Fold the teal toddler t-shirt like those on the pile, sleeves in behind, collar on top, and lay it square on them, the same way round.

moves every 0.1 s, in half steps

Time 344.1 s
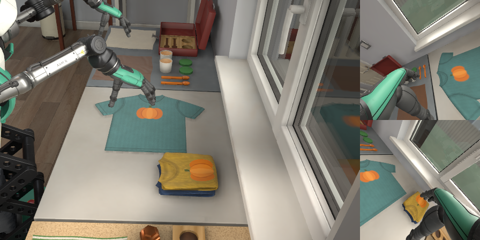C535 R472645479500600500594500534096t515488623i521606624m504606625r487607622l472604602e398607402 L443643593499600500406499465096t515512623i521394624m504394625r487393622l472396602e360632632

hold
B501504495
B503515482
B506529464
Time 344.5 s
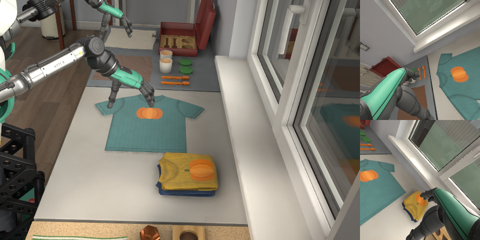C535 R471645477500600501595500531096t515488623i521606624m504606625r487607622l472604602e396607403 L445642592499600501405499468096t515512623i521394624m504394625r487393622l472396602e362632634

B510542448
B513551436
R500498506 B515556430
B514556430
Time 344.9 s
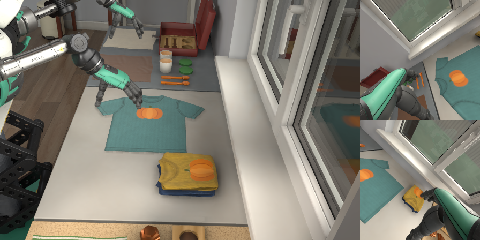C535 R462645476501600500599499514096t515488623i521606624m504606625r487607622l472604602e376607414 L456643593499600500401499485096t515512623i521394624m504394625r487393622l472396602e380632646

B513551437
B510541448
B507528465
B503513483
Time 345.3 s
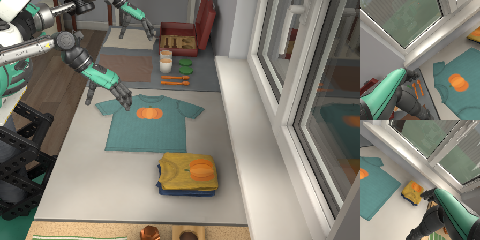C535 R455645475500600500600500501096t515488623i521606624m504606625r487607622l472604602e360607426 L465643592499600500400499498096t515512623i521394624m504394625r487393622l472396602e399632655

L498496492
hold
hold
hold
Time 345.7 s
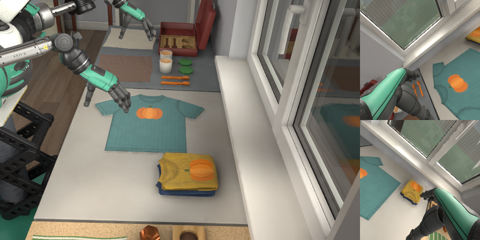C535 R455645473500600500600500501096t515488623i521606624m504606625r487607622l472604602e360607426 L465643591499600501400499498096t515512623i521394624m504394625r487393622l472396602e400632655

hold
hold
hold
hold
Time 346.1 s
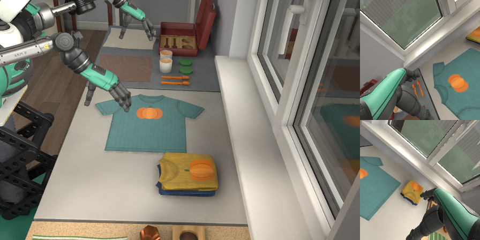C535 R455645474500600500600500501096t515488623i521606624m504606625r487607622l472604602e360607426 L465643591499600501400499498096t515512623i521394624m504394625r487393622l472396602e400632656

hold
hold
R499500498
R503500489502502499500
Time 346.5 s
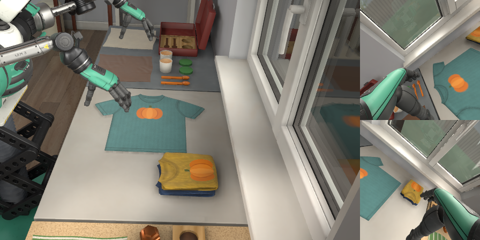C535 R455645474500600500600500501096t515488623i521606624m504606625r487607622l472604602e360607426 L465643591499600500400499498096t515512623i521394624m504394625r487393622l472396602e400632656

R507500473506508498500
R512500455509514495500e488528487
R517506437511518495500e486542481
R520514421515520495500e485556477
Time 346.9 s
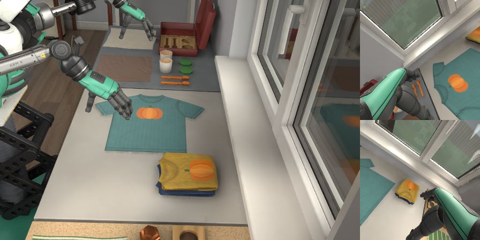C535 R458646464504600507600497491096t515488623i521606624m504606625r487607622l472604602e358613424 L465643591499600500400499498096t515512623i521394624m504394625r487393622l472396602e400632656

R522526414518522497500e489570476
R525542415520524496500e494582479
R530560426520522498500e506592484
R538576447523518501500e522600491 Le501500498
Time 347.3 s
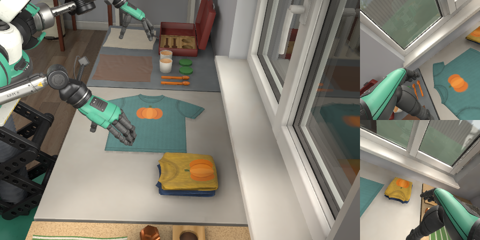C535 R463655448508598521597497476096t515488623i521606624m504606625r487607622l472604602e357629419 L465643591499600500400499498096t515512623i521394624m504394625r487393622l472396602e400632656

R548590471522514504500e542600500
R557600504519508507500e560600511
R565600537513502509500e574592524
R572594572509494508500e588580536
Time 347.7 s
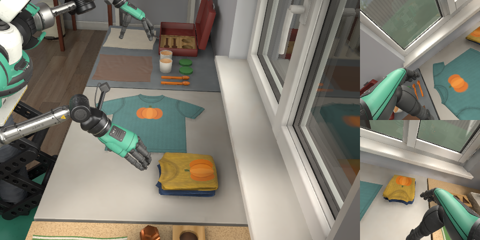C535 R475674450504594533596506472096t515488623i521606624m504606625r487607622l472604602e368649421 L465642591499600501400499498096t515512623i521394624m504394625r487393622l472396602e400631656

R576582600502488508500e597562546
R575568624495482506500e605544556
R572548635487480504500e604524563
R564530637481478499500e600506568
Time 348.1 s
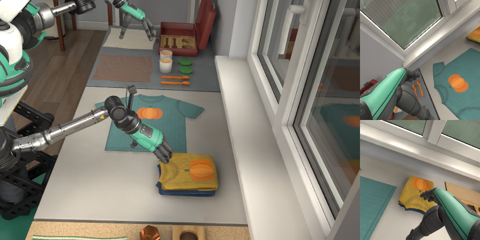C535 R490687474496596529598510483096t515488623i521606624m504606625r487607622l472604602e388658432 L465643591499600501400499498096t515512623i521394624m504394625r487393622l472396602e400631656

R554514632476478497500e591492569
R547500622475480493500e580482566
R538492606474482491500e568476561
R532488586476484490500e554472555
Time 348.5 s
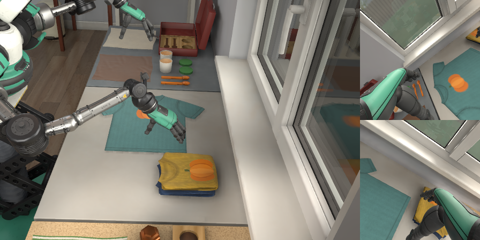C535 R499687496496599511600505496096t515488623i521606624m504606625r487607622l472604602e405655445 L465643591499600501400499498096t515512623i521394624m504394625r487393622l472396602e400632656

R523484568479488492500e541472546
R515486550483492493500e529478535
R510490533488494493500e520486523
R506496515
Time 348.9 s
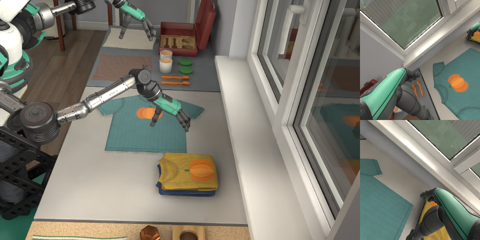C535 R503685505500600500600500501096t515488623i521606624m504606625r487607622l472604602e412651452 L465643591499600501400499498096t515512623i521394624m504394625r487393622l472396602e400631656

hold
R500500500500500500500
R498498501
hold
Rt500502501i500498501m500497500r500497500l500498501 L504504501t500498501i500502501m500503500r500503500l500502501
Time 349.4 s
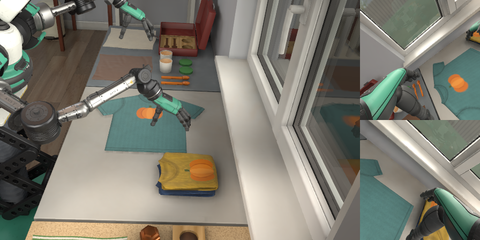C535 R503685505500600500600500502096t515488623i521606624m504606625r487607622l472604602e412651453 L465643591499600500400499498096t515512623i521394624m504394625r487393622l472396602e400631656

R499504498t500505501m500499500 L527528498t500495501m500501500
R499508498t500502501m500498500r500498500l500499500 L551554495t500498501m500502500r500502500
R500512500t500504501i500498501r500497500l500498501 L565570493t500496501i500502501r500503500l500502501
R500512500t500511502i500494501m500497500r500495500l500496502 L565572493t500489502i500506501m500503500r500505500l500504502
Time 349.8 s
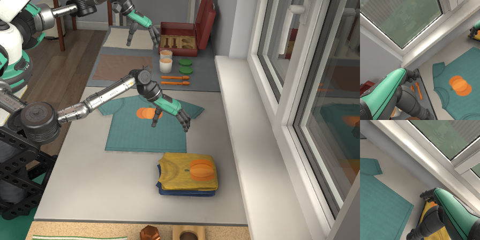C535 R503686505500600500600500501096t515492624i521604625m504604625r488603622l472602603e412651453 L473651590499600501400499498096t515508624i521396625m504396625r488397622l472398603e402635654

R500512500t500503500i500497500m500498500r500498500l500501500 L561568494t500497500i500503500m500502500r500502500l500499500
R500512500t500503500i500498500m500495500r500495500l500498501 L557566495t500497500i500502500m500505500r500505500l500502501
R500512500t500500499i500503498m500495500r500496500l500496502 L555562494t500500499i500497498m500505500r500504500l500504502
R498512501t500503499i500501498m500495500r500495500l500497502 L553562495t500497499i500499498m500505500r500505500l500506503
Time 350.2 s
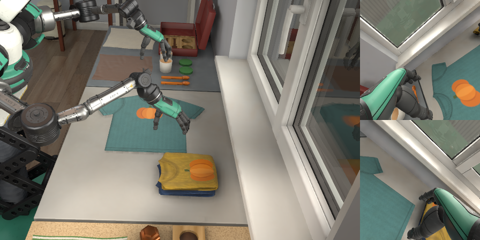C535 R503689505500600500600500502085t515498625i521595627m504599625r488597622l472599605e412652453 L485665589498600501400498498085t515502625i521405627m504401625r488402622l472401605e406640650

R498514501t500503500i500497498m500495500r500496500l500495502 L548558494t500497500i500503498m500505500r500504500l500505502
R500514500t500505500m500495500r500495500l501498501 L544558495t500495500m500505500r500505500l500501501e512516484
R500514500i500499499m500495500r500495500l501495502 L539556497499500496500i500501499m500505500r500505500l501502501
R500514500t500505500i500496500m500495500r500495500l500496501 L534552496t500495500i500504500m500505500r500505500l501505502
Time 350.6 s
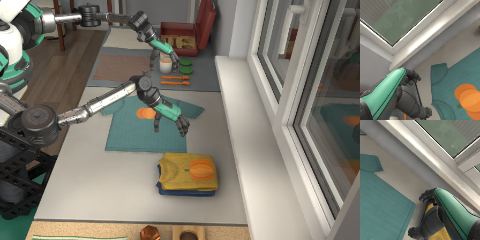C535 R503692505500600500600500501075t515503624i521592625m504593625r488592622l473594607e412654453 L494676588499600500400499498075t515497624i521408625m504407625r488408622l472405607e409644646

R498514501t500504500i500495500m500495500r500496500 L529550498t500496500i500505500m500505500r500504500l500502501
R500514500t500505500m500495500r500495500l500495501 L524548497t499496500m500505500r500505500l500504501
R500514500t500504500i500495500m500495500 L518548497t500496500i500505500m500505500r500504500l500505501
R500516500t500504500i500498500m500499500r500496500l500497500 L514544498t500495500i500503500m500501500r500504500l500506501
